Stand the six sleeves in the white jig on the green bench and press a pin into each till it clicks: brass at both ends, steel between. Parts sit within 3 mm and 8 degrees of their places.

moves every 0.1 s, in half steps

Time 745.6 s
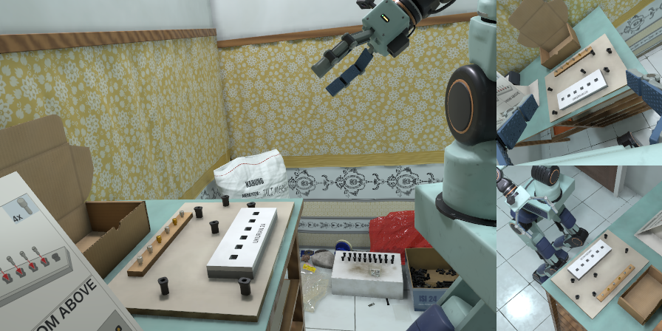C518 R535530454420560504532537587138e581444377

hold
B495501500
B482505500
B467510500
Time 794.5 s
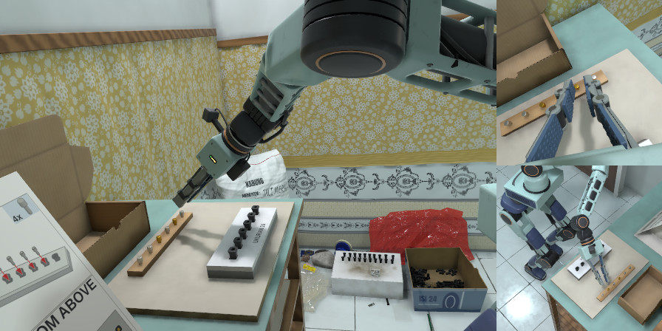C518 R458582456435566537549500587019e523504350

R466532501
R488522501
R498510502
hold
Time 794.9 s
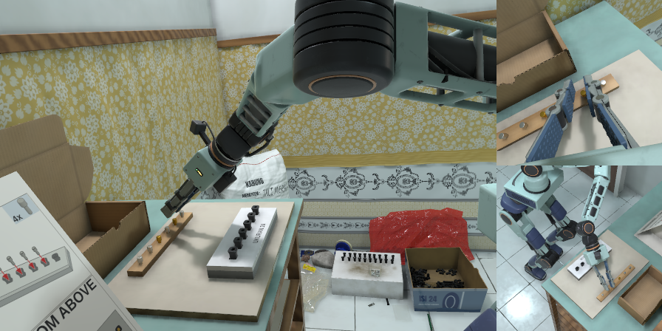C518 R453586456434565537549500587019e521508351

hold
R500502500
R500510500
R500518500
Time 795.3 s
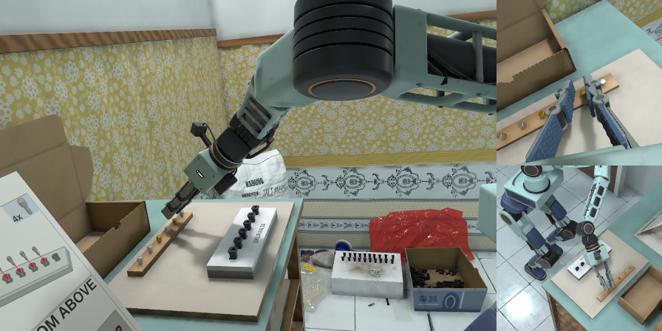C518 R453588457434565537549500587019e521509351

R500522500
R500518500
R500508500
hold
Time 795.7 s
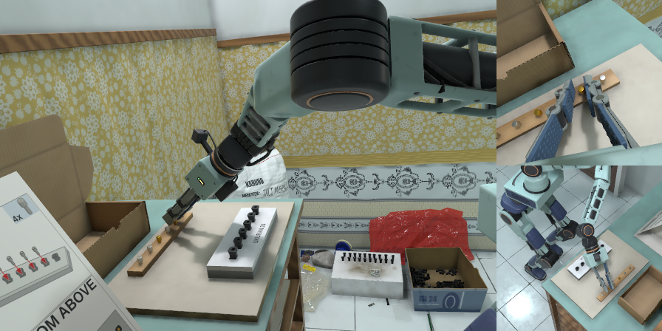C518 R453591457434565537549500587019e520511351

hold
R500500500500500500481
hold
hold
hold
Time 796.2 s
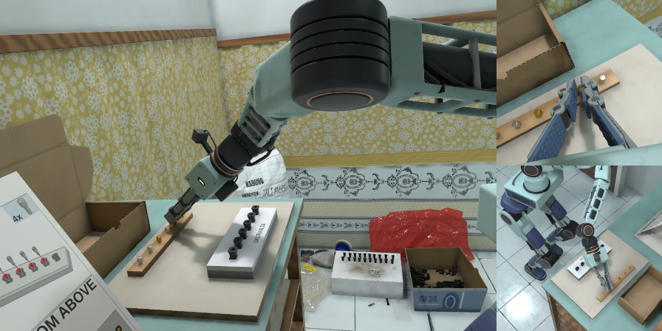C518 R453591457434565537549500587009e520511351

hold
hold
R500494500
R500484500
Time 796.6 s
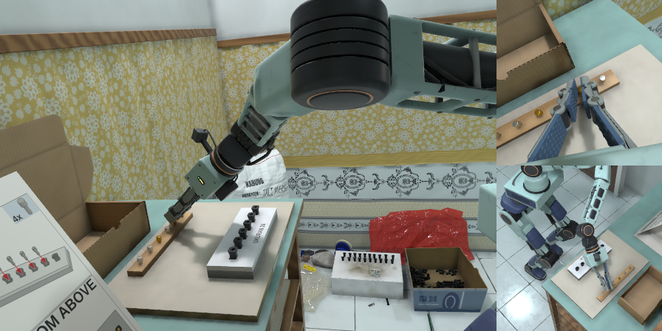C518 R453591457434565537549500587009e520511351

R506466499
R514446499
R536442497
R567454496e522460482
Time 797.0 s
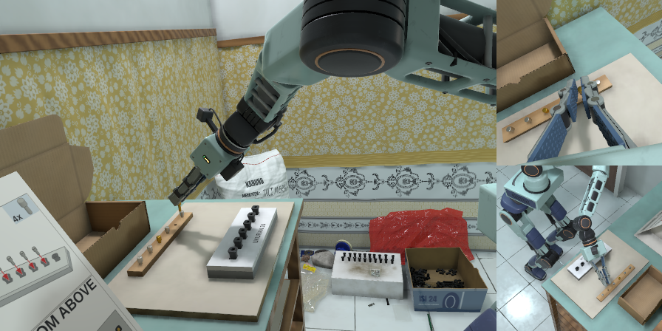C518 R459579456434565537549500587009e524503350

R587474494e518474480
R595488493e516480483
R599498493e511484489
R599500495e506488497
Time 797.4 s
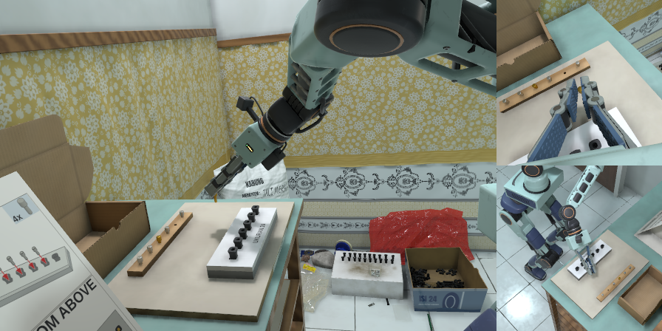C518 R477577454434565538549500587009e527498346

R595504495e504490502
R583508494e499494506
R565510496e495502508
R540512498e495504510
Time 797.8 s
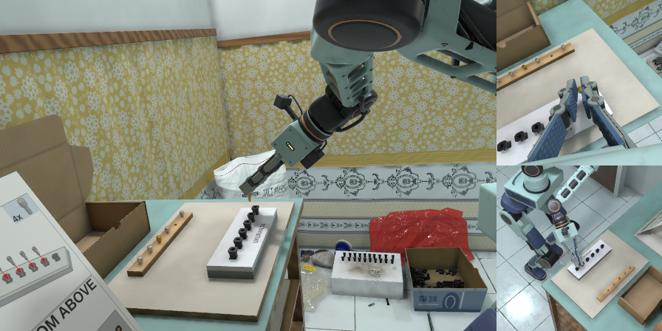C518 R495578453434565538549500587009e527497346

R518512500
R506506501500500498500
hold
hold
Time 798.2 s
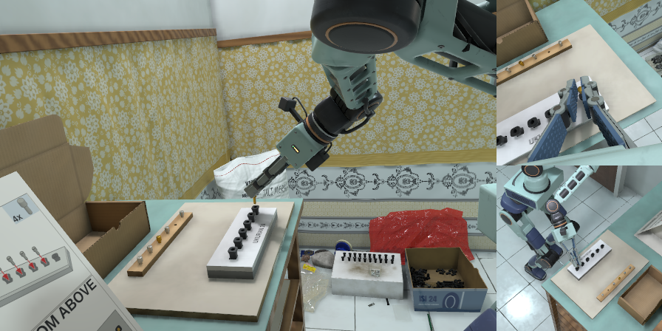C518 R497579453434566537549500587009e527498347

hold
R500502500
R500506500
R500510500
R500510500
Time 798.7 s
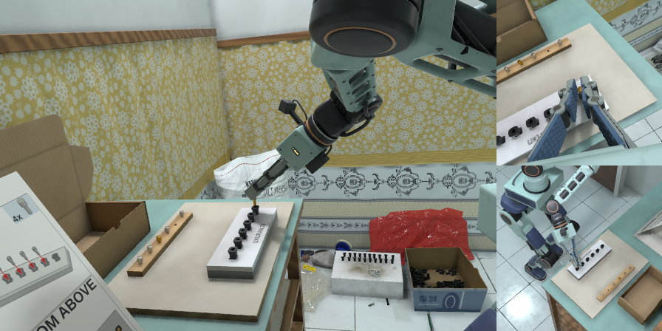C518 R497580453434565537549500587009e526498347

R500510500
R500512500
R500512500
R502512500
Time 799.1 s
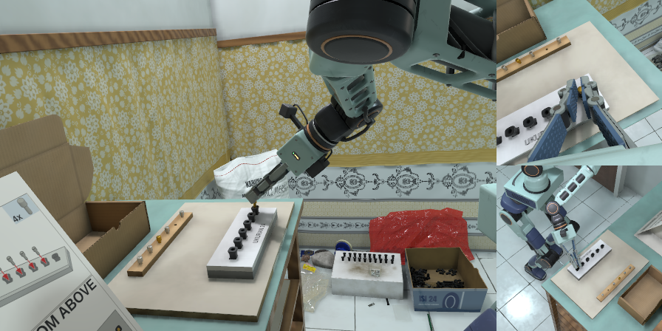C518 R497582453434565537549500587009e525500348

R502512500
R500510500
R500506500
hold
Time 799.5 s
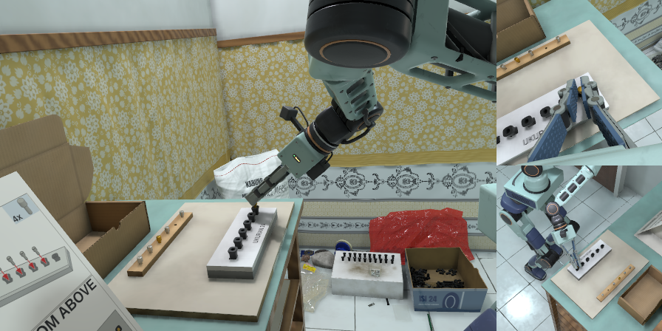C518 R497583453434565538549500587009e525501348

hold
R500500500500500500500
hold
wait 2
R500500500500500500510
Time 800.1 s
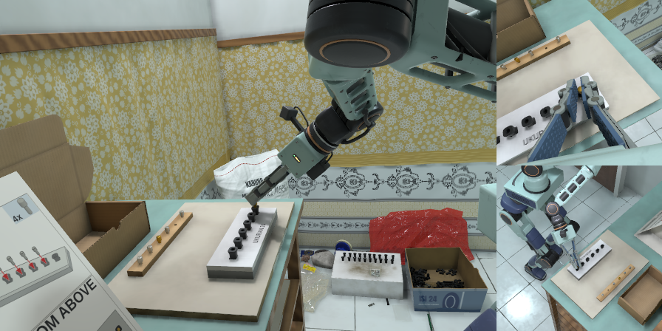C518 R497583453434565538549500587009e525501348

R500500500500500500506
hold
hold
hold
R496492502
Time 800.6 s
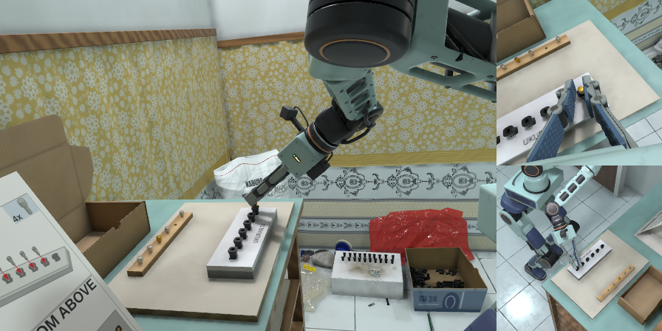C518 R497583453434565538549500587015e525501348

R488484503500500500504
R461482512500504500500
R430486522500510500500
R407492526500516500500e505502486
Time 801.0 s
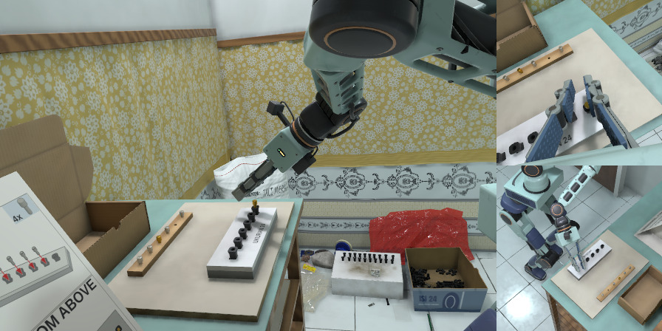C518 R492581455435565539551500586019e526498347

R401496527500522500500e501508490
R395500528500524500500e496508502
R397504531500522500500e491508515
R407514528500518500500
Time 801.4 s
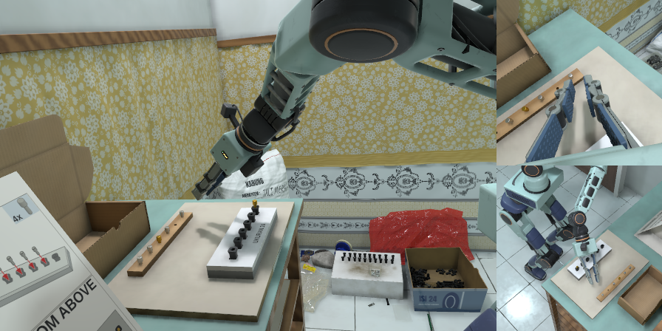C518 R467580462443566549565500576019e525500348

R420524523502514500500
R448528515502510502500
R477528508
R494518501
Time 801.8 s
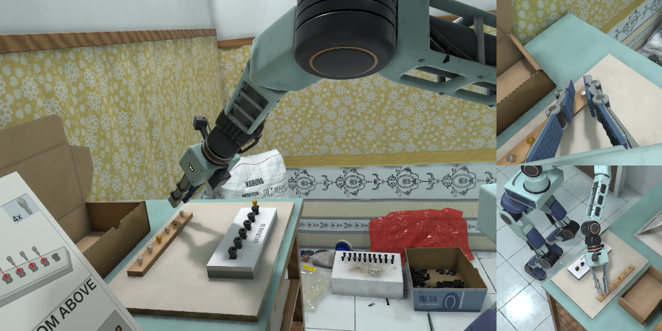C518 R456586466446565553570500571019e522504353

R500508500500500500500
hold
hold
R500508502
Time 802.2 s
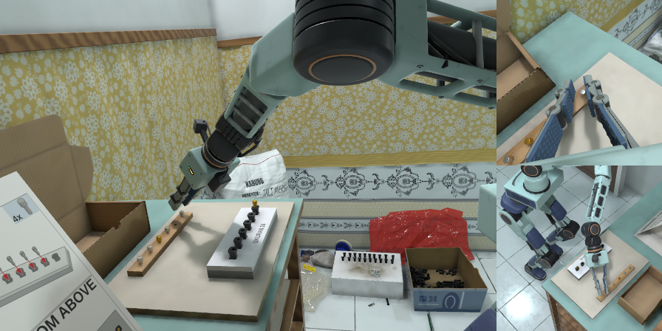C518 R455587466446565553570500571019e522505353

R500518502
R500520500
R500516500
R500510500
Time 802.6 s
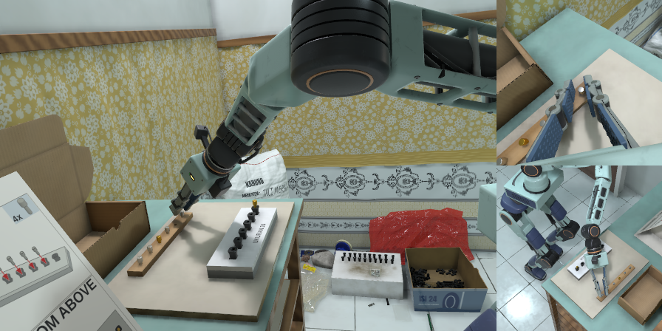C518 R456590466446565553570500571019e521508352

hold
hold
R500500500500500500481
R500500500
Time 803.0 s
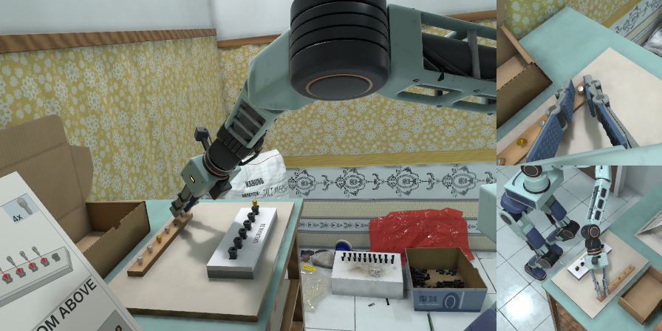C518 R455591466446565553570500571018e521508352

hold
hold
hold
hold
R500498500
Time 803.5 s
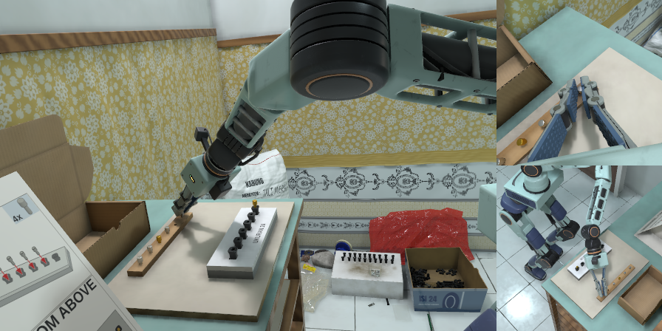C518 R455591466446565553570500571009e521508352

R500488500
R502476500
R509456495
R521440488500498500500
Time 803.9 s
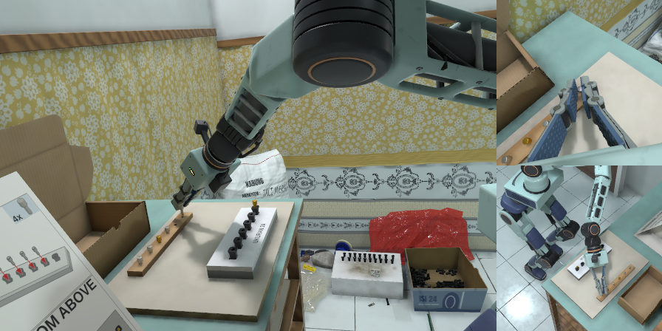C518 R456586466446565553570500571009e522504352

R549446474500496500500
R572464462500494500500
R582482455500494500500
R587494454500494498500
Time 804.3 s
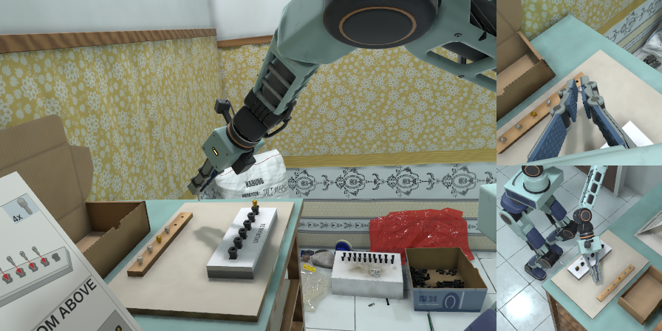C518 R467577459444565552568500574009e530496343

R587502452500494498500
R587504452
R580506455500496500500
R570510464500496498500e519508466
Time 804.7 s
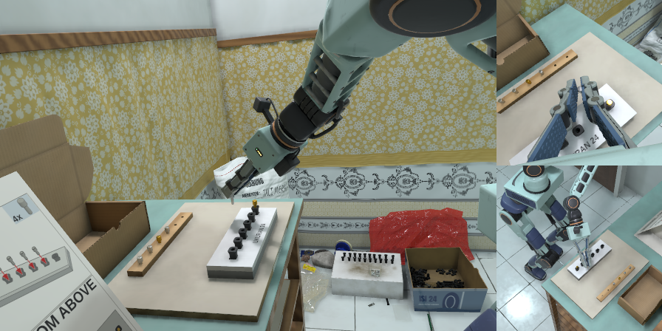C518 R486577449442565550565500576009e536495333

R549512474e512510477
R527512486e503510488
R511510495
hold
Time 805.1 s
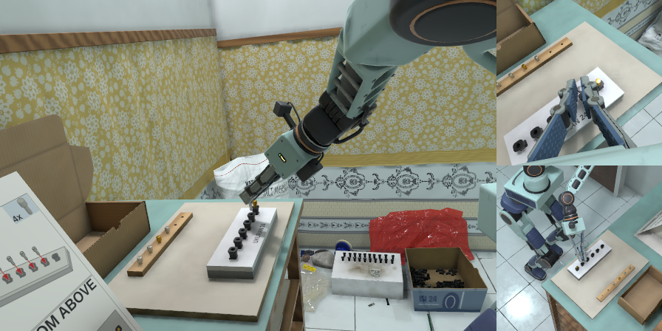C518 R495579444442565549564499577009e538497329

R500502500
hold
hold
R500502500
R500504500
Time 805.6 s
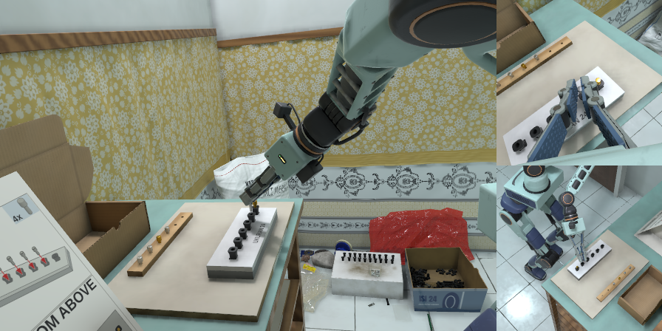C518 R495579444442565549564499577009e537497329

R500508500
R500510500500500502500
R500512500
R500512500
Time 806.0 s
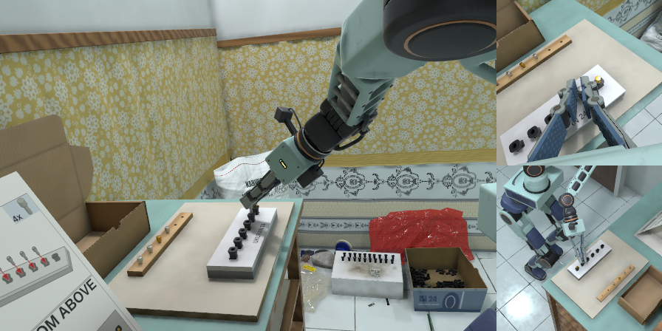C518 R495582444441565549564500577009e536499329

R502512498
R500510498
R500510500
R500510500
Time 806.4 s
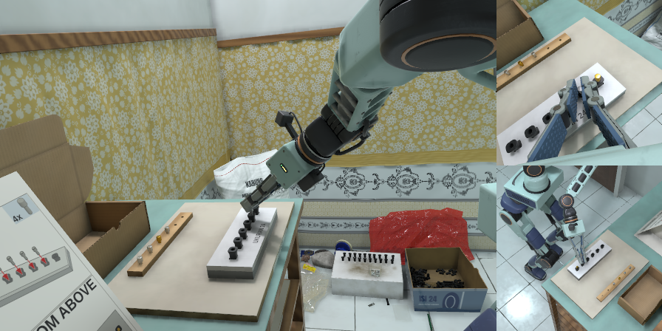C518 R495583444441564549564500577009e535501329

hold
hold
hold
R500500500500500500500
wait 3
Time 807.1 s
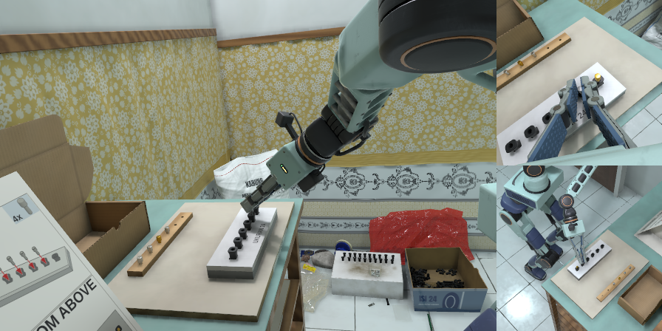C518 R495583444441564549564500577009e535502329

R500500500500500500510
R500500500500500500506
hold
hold
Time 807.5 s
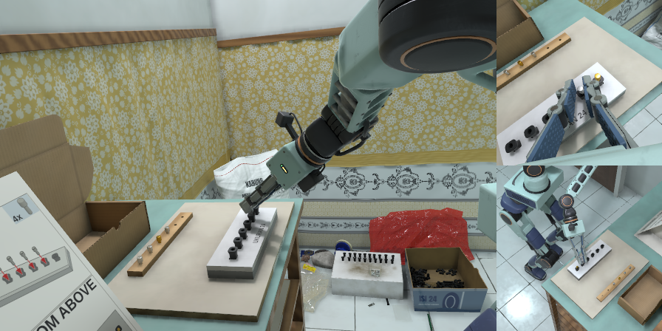C518 R495583444441564549564500577015e535502329

hold
R496494500
R492484499498498498504
R468480501498494498500
R435484506500488500500
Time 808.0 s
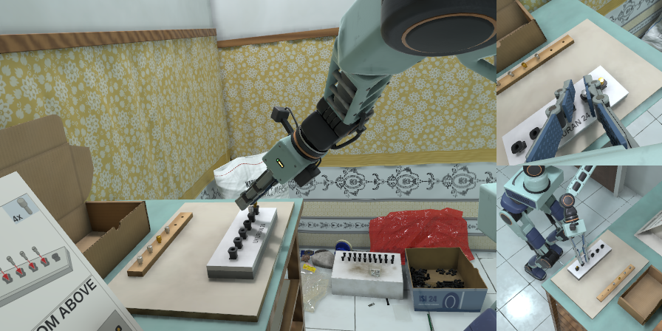C518 R492581444441565547562500578019e536498331

R409492506500482500500
R397494507500476500500
R393496508500472500500e463516551
R393502508500470500500
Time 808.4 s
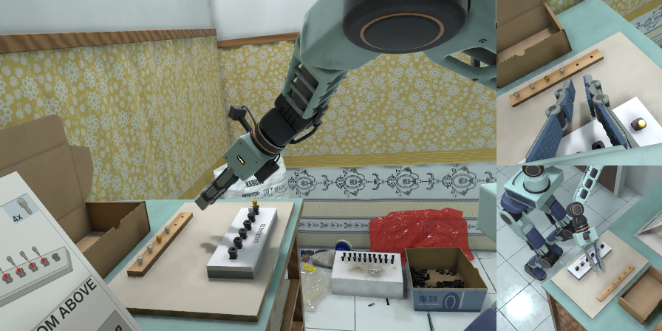C518 R471579446434566537548500588019e530498340

R399512507500474502500
R411522506500480502500
R438528502500486502500
R470528501
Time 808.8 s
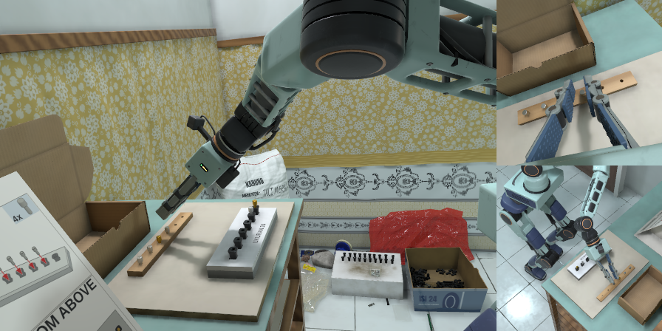C518 R452584447429566526534500594019e523504350

R492520499
R498510500
hold
hold
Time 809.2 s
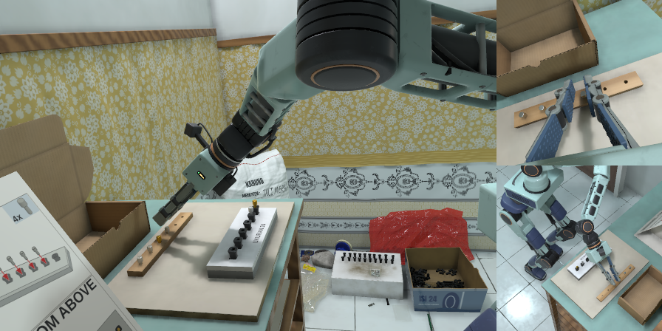C518 R451586447429565525534500594019e522506350

R502510500500498498500
R504520500
R502524500
R500518500
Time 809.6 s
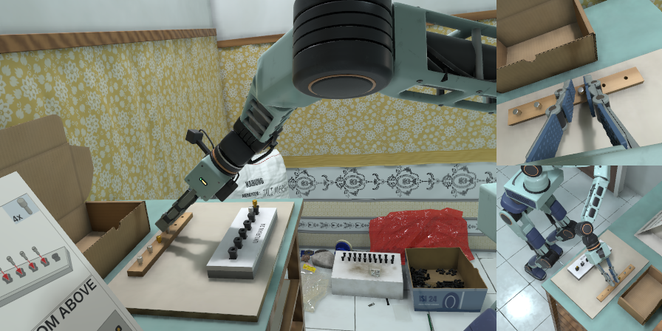C518 R451590447429566525533500594019e521508351

R500510500
hold
hold
R500500498500500500481
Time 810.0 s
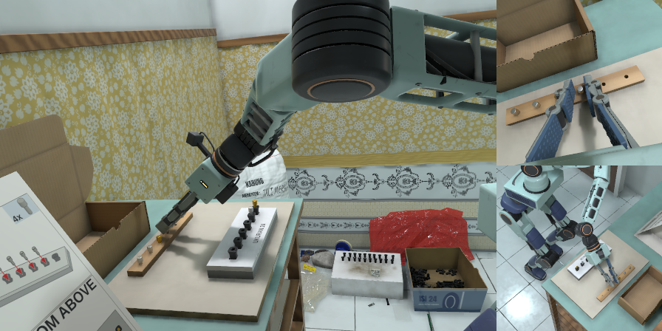C518 R451591447429566525533500594019e521509351

hold
hold
hold
hold
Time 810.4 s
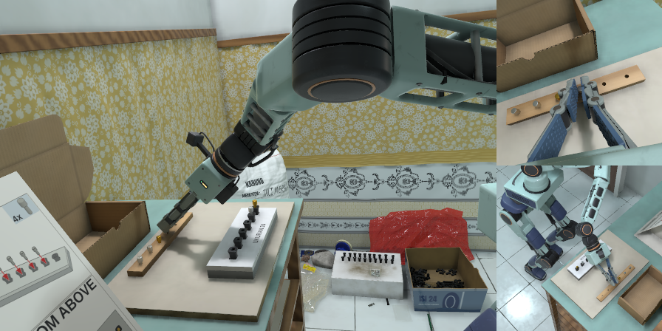C518 R451591447429566525533500594009e521509351

hold
R500498500
R500490500
R502478500
R508456499
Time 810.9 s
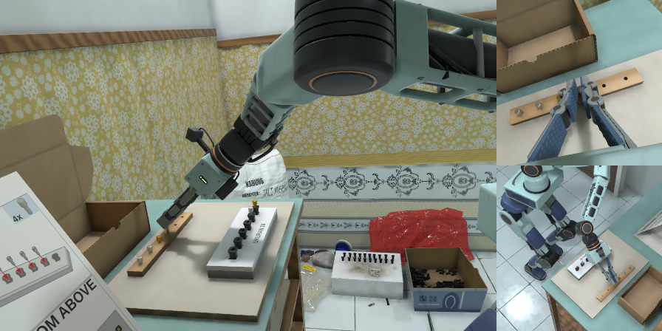C518 R451588447429566525533500594009e522507351

R521440494e520460484
R549446488
R574462481
R588480478
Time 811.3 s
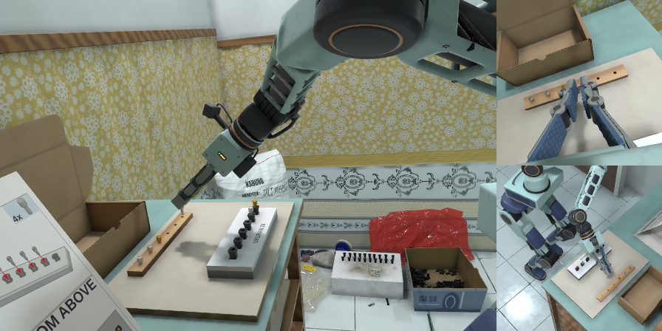C518 R461578445429566525533500594009e527498346

R595492477
R595500477e520484474
R593502474e518490476
R586506478500500498500
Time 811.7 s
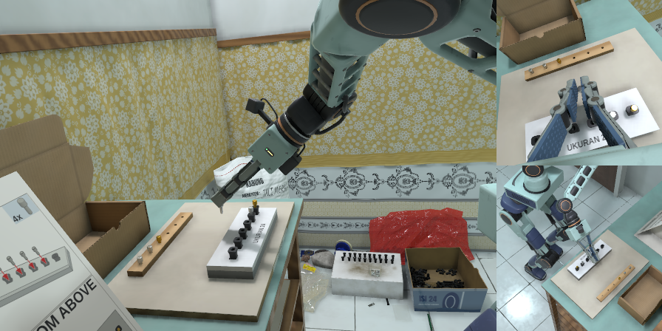C518 R481577439429565525533500594009e532494340

R572510483
R549514488
R529512493
R512508497
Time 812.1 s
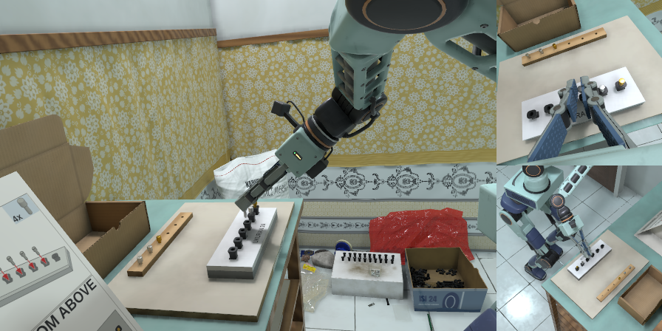C518 R493579436429566525533500594009e533493339

hold
hold
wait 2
R500502500
R502506500
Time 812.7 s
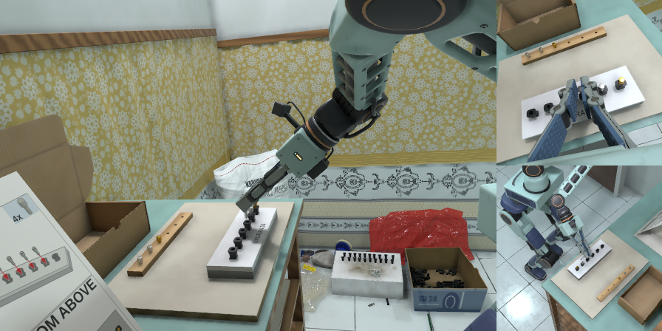C518 R493579436429566525533500594009e533494339

R502510500
R500510500
R500510500
R500512500
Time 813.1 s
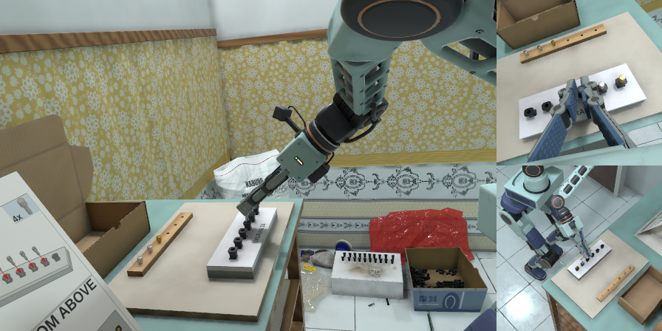C518 R493581436429566525533500594009e532495340

R500512500
R500512500
R500512500
R500510500
